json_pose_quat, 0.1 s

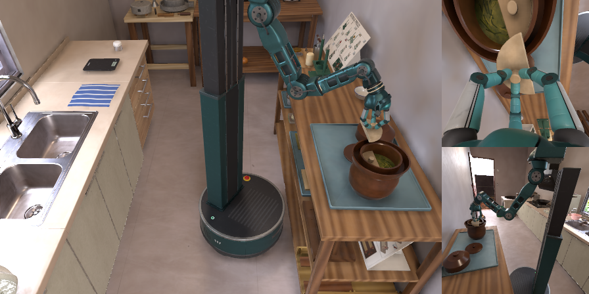R 569 69 266, 10 7 -99, -97 24 -8, 15, tips 0 -16 152, 14 8 152, -14 8 151. Base. Camera 711 -1179 1127, -44 61 -66, 82 57 -3
{"arm": {"position": [0.569, 0.069, 0.266], "rotation": [0.061, -0.616, 0.785, -0.003], "gripper": 0.015, "thumb": [0.000, -0.016, 0.152], "index": [0.014, 0.008, 0.152], "middle": [-0.014, 0.008, 0.151]}, "base": [0.000, 0.000, 0.000]}

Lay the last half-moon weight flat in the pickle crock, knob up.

{"arm": {"position": [0.612, 0.036, 0.264], "rotation": [0.064, -0.616, 0.785, -0.006], "gripper": 0.001, "thumb": [0.000, 0.005, 0.140], "index": [-0.011, -0.006, 0.135], "middle": [0.010, -0.006, 0.135]}}
